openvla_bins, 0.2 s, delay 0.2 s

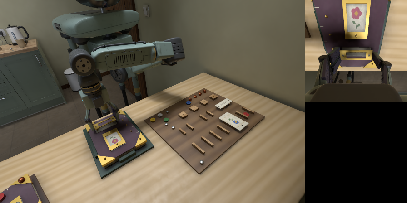R -191 78 610, 9 81 58, -84 38 -39, 86. Base. Camera 1324, -10 -81 -58

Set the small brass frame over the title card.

128 131 130 128 127 127 176 128 128 128
